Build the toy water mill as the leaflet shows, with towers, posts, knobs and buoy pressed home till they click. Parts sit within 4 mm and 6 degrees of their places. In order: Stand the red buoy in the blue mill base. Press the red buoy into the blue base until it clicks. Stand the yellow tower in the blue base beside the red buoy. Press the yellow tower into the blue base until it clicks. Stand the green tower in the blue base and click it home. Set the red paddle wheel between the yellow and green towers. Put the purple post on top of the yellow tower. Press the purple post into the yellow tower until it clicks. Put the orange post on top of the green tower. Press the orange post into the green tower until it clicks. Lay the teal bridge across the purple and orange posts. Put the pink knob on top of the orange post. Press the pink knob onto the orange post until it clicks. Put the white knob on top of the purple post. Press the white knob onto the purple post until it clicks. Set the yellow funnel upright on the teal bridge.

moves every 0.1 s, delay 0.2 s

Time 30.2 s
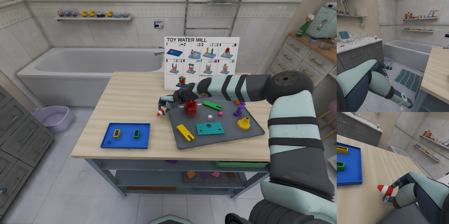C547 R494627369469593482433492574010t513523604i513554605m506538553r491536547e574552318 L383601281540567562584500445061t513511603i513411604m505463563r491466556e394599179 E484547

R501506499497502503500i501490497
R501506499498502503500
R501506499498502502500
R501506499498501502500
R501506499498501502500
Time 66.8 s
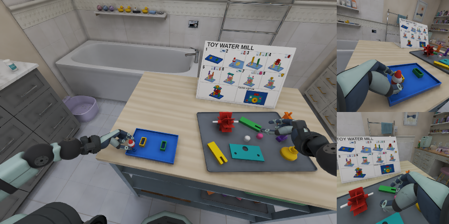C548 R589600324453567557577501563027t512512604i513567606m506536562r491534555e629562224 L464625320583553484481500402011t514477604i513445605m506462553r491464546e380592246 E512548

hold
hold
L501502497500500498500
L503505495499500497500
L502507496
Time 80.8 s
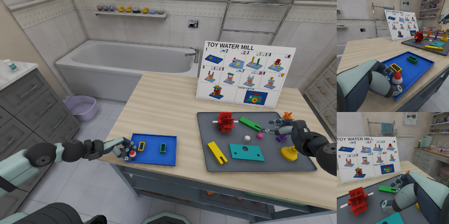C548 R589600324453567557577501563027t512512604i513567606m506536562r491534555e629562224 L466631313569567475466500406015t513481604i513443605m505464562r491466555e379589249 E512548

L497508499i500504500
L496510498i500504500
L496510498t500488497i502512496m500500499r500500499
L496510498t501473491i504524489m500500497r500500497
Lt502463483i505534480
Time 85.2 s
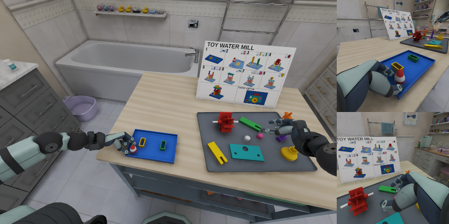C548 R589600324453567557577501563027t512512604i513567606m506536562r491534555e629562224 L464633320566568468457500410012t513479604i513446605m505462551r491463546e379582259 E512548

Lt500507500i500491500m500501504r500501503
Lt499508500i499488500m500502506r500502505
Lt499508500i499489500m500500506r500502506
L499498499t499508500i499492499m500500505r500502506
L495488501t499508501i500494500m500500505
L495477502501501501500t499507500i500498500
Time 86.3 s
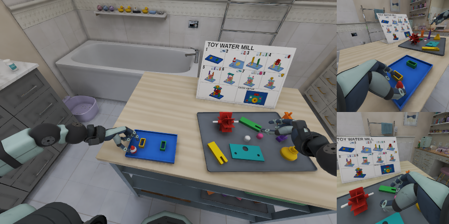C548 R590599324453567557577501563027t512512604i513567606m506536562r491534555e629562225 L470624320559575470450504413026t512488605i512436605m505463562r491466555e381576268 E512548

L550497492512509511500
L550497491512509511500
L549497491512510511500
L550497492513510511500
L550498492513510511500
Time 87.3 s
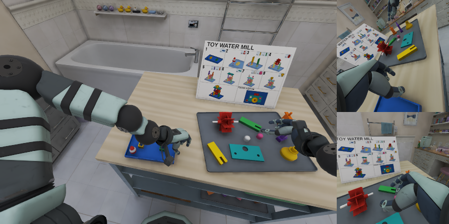C548 R589600324453567557577501563027t512512604i513567606m506536562r491534555e629562224 L521622314514599495420509440022t513485605i513436605m505463562r491466556e440536308 E512548

L548498492513510511500
L544498491512509510500
L539499492510508509500
L530499495508506507500
L520499496506505505500
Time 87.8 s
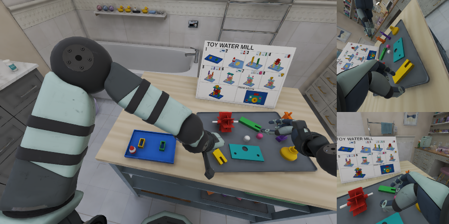C548 R589600324452567557577501563027t512512604i513567606m506536562r491534555e628562224 L545621311495599515410502456022t512485605i513436605m505463562r491466556e474530301 E512548

L509499498
L502499499
hold
hold
hold
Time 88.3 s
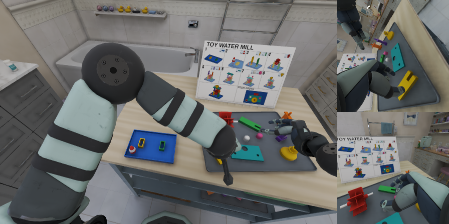C548 R589600324452567557577501563027t512512604i513567606m506536562r491534555e628562224 L553621311490597522408499461022t512485605i513436605m505463562r491466556e481530297 E512548

hold
hold
L497500500
hold
hold
L499499499
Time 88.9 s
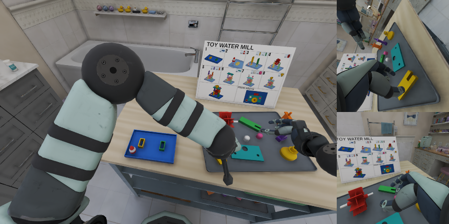C548 R589600324452567557577501563027t512512604i513567606m506536562r491534555e628562224 L553621311490597522408500461022t512485605i513436605m505463562r491466556e481531297 E512548

hold
L500504500t500504500i500496500
L500513502t500507500i500493500
L500519503i500494500
L499519503
L498516502e505514507
L498513501
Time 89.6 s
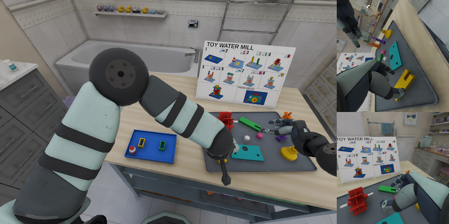C548 R589600324452567557577501563027t512512604i513567606m506536562r491534555e628562224 L553627312490597522408499461031t512490605i513430605m505463562r491466556e483535299 E512548

L498509500
L499504500
hold
hold
hold
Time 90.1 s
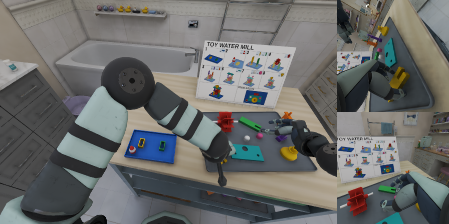C548 R589600324452567557577501563027t512512604i513567606m506536562r491534555e628562224 L553632313490597522408500461032t512491605i513430605m505463562r491466556e484538301 E512548

Lt500495500i500504500
L499500500t500494500i500505500
Lt500494500i500505500
Lt500495500i500505500
Lt500496500i500505500
Lt500496500
Lt500495500i500504500
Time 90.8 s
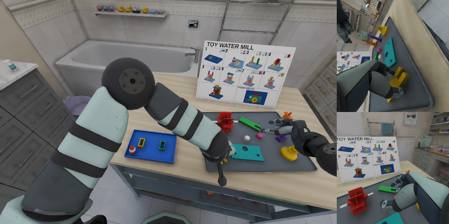C548 R589600324452567557577501563027t512512604i513567606m506536562r491534555e628562224 L553632313490597522408500461022t513485605i513436605m505463562r491466556e484538301 E512548

Lt500495500i500504500
Lt500500499i500502500
L498498499t501494498i501506499m500500499r500500499
L498487499500499499500t501488497i502512497m500500497r500500498
L496475500499499498500t501482496i502516496r500500497
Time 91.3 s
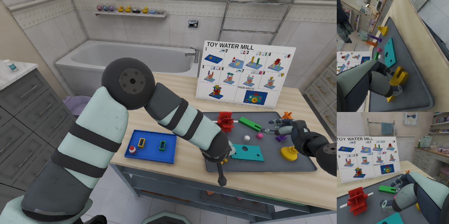C548 R589600324452567557577501563027t512512604i513567606m506536562r491534555e628562224 L553632313490597522408499461018t513482604i513440605m505463562r491466555e484538301 E512548

L486471502496497495500m500500497
L476474504492494491500i501516496m500500497r500500498
L470479506490492487500i502517496r500500498
L468484506489491486500m500500497r500500498
L467487506489491487500r500500498
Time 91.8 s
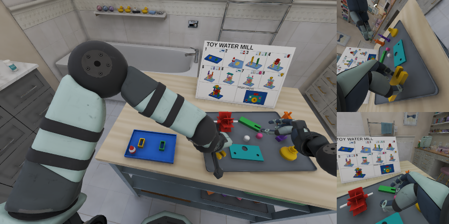C548 R589600324452567557577501563027t512512604i513567606m506536562r491534555e628562224 L545620314501599513412507454015t513479604i512440605m505463557r491466552e467531304 E512548

L468487505489492487500e440511512
L468487505489492486500m500500498r500499498
L467487506489492486500
L467488506490492487500
L468489505490492487500m500499498r500499498
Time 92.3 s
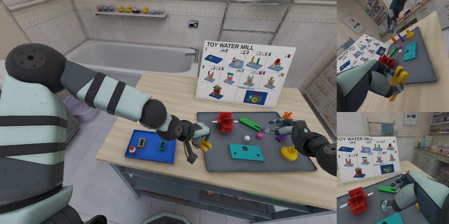C548 R589600324452567557577501563027t512512604i513567606m506536562r491534555e629562224 L529613317525597495423517438015t512480604i513441605m505463554r491466549e436537308 E512548

L468491505489491486500
L468492505489491486500
L467493505489492486500
L467494505489492486500
L468496506489492487500
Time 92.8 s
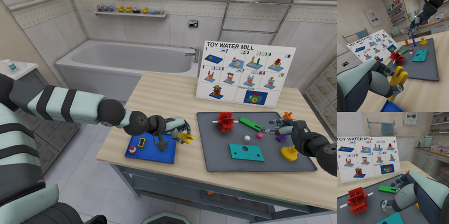C548 R589600324452567557577501563027t512512604i513567606m506536562r491534555e629562224 L514608319550585484439521424016t512480604i513441605m505462553r491465547e408549300 E512548

L468497505489492487500
L468498505489492487500
L468499505489491486500
L469500505489491486500
L469502504489492487500
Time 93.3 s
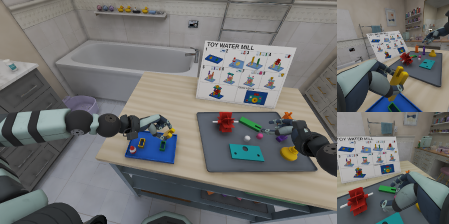C548 R589600324452567557577501563027t512512604i513567606m506536562r491534555e629562224 L498606322572566478456518412016t512480604i513441605m505462553r491465547e389565283 E512548

L469503505490492487500
L469503505490491486500t503484495r500499500
L469503504489491486500
L470502504489492487500
L473502504491493488500
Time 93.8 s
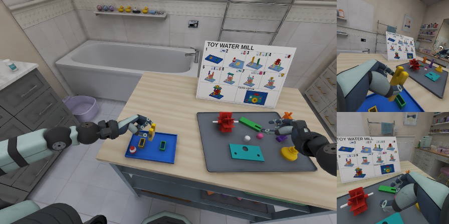C548 R589600324452567557577501563027t512512604i513567606m506536562r491534555e629562224 L482607325589541480475509404016t513480604i513441605m505462553r491464547e380578265 E512548

L477504503492494490500
L485509501494496494500
L493512500498498497500
L498509500t501484496
L500503500500500500500
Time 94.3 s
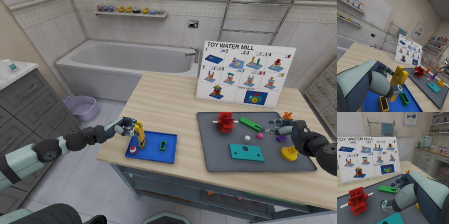C548 R590600324453567557577501563027t512512604i513567606m506536562r491534555e629562224 L472610327596525485484500401016t514480604i513441605m505462553r491464547e379583255 E512548

hold
hold
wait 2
L501499499
hold
hold
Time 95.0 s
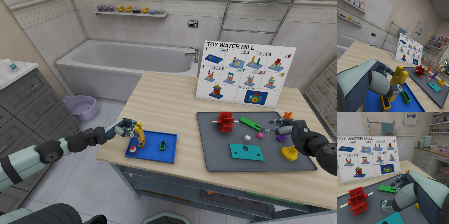C548 R589600324453567557577501563027t512512604i513567606m506536562r491534555e629562224 L472611327596525485484500401016t514480604i513441605m505462553r491464547e379583256 E512548

hold
L499502496503497503500
L499504495506495505500
L499506495504496504500
L499506497
L500504499
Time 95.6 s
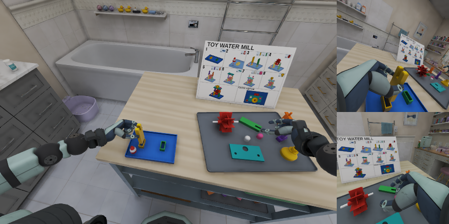C548 R589600324453567557577501563027t512512604i513567606m506536562r491534555e629562224 L472613326595530490488504401016t514480604i513441605m505462553r491464547e379584253 E512548

L500501500
hold
hold
L500500499501500501500
L500501499t500484496i502516495
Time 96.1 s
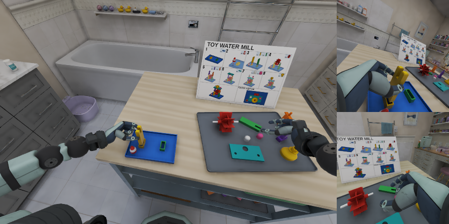C548 R589600324453567557577501563027t512512604i513567606m506536562r491534555e629562224 L472614326595530491489504401016t514480604i513441605m505462553r491464547e379584254 E512548

L500502499
L499502499
L499505499
L500508499
L500507499
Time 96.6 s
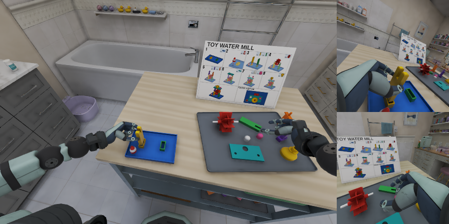C548 R589600324452567557577501563027t512512604i513567606m506536562r491534555e629562224 L472616326595531491489505401016t512480604i513441605m505462553r491464547e379584254 E512548

hold
hold
hold
L500503500t503474491i504525491m500500501
L500507501t504464484i505534483
L499510501t504463483
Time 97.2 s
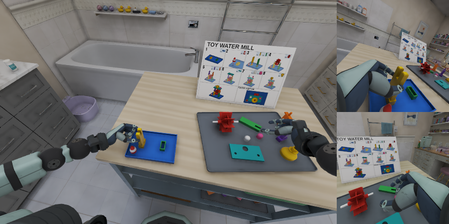C548 R589600324453567557577501563027t512512604i513567606m506536562r491534555e629562224 L472618326595531491489505401016t513480604i513441605m505462553r491464547e379584256 E512548

L498511500i501534482
L497512500i503535482m500500499
L496515500
L496515499
hold
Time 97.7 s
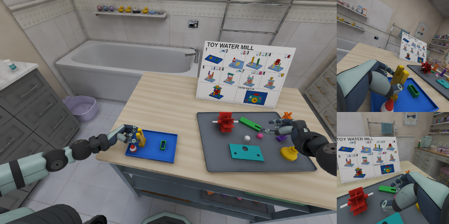C548 R589600324452567557577501563027t512512604i513567606m506536562r491534555e629562225 L471621327595530491489507401015t517479604i515442605m505462553r491464547e379582260 E512548

hold
hold
L499511499
L499512499
L500512499
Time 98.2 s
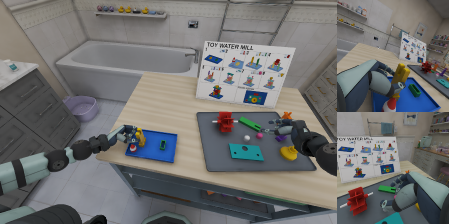C548 R589600324452567557577501563027t512512604i513567606m506536562r491534555e629562225 L471622328595530491488507401014t520479604i515442605m505462552r491464547e379582261 E512548

L500513499
hold
hold
hold
hold
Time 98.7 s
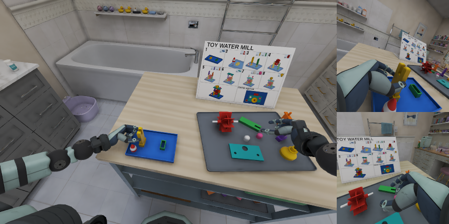C548 R589600324452567557577501563027t512512604i513567606m506536562r491534555e629562225 L471623328595530491488507401014t523479604i514442605m505462552r491464547e379581262 E512548

L499512497
hold
L498513496
hold
hold
L499512497
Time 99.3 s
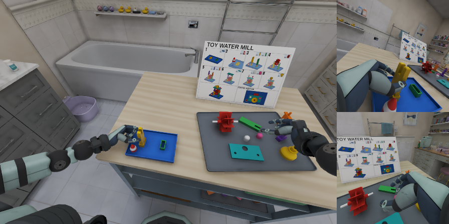C548 R589600324452567557577501563027t512512604i513567606m506536562r491534555e629562225 L471623328595530491489508401014t523478604i514441605m505462552r491464547e379581262 E512548

hold
L499511497
L499505497
L499499498
L500495499
L500493499t497464483i505535483
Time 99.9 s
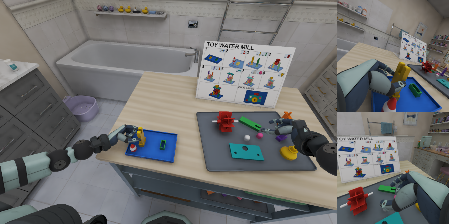C548 R589600324452567557577501563027t512512604i513567606m506536562r491534555e629562225 L471622328595530491489507401014t522478604i514441605m505462552r491464547e379582260 E512548

L499494499
hold
L500498499
hold
Lt500472489i504528489
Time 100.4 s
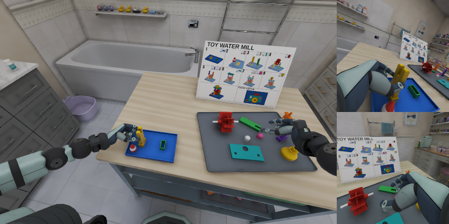C548 R589599324452567557577501563027t512512604i513567606m506536562r491534555e629562224 L471620327595531491489505401014t519478604i513441605m505462552r491464547e379583258 E512548

L500502499t499490498i501510498
L500505499t500501500i499500500
L500505499i498499500
hold
Lt500500499i500500499
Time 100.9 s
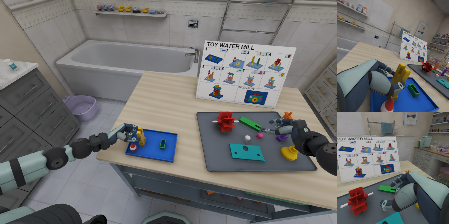C548 R589599324453567557577501563027t512512604i513567606m506536562r491534555e629562224 L472621328595531491489505401017t519480604i513439606m505462552r491464547e379582259 E512548

Lt500502500i500498500
Lt498508500i500494500m500501503r500501502
Lt495509501i500492500m500501506r500501504
Lt495506501i500496500m500501507r500501504
L499498499t496501500i499500500m500501506r500501505
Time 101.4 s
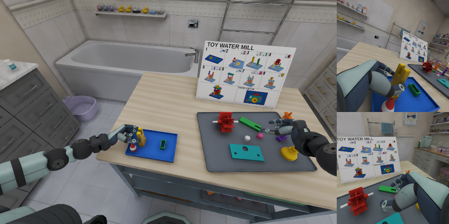C548 R589600324452567557577501563027t512512604i513567606m506536562r491534555e629562224 L472622327595531491489505401023t519485604i513435606m505463554r491464548e379582259 E512548

L494490500i500502500m500500504r500501504
L488481500t498499500i500502500r500501504
L487472500501503504500m500500502
L491467498502506508500m500500501
L497467498503508511500
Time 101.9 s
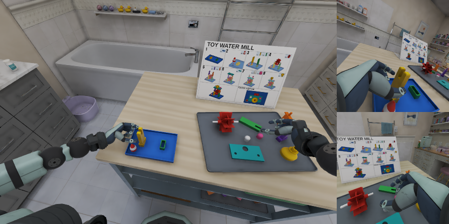C548 R589600324452567557577501563027t512512604i513567606m506536562r491534555e629562224 L468617328594532491489505401027t513488604i513434605m505463561r491466555e379585252 E512548

L502472497503509513500
L505479496503510514500
L506486496503511514500
L506494496503511513500
L505500496503510513500
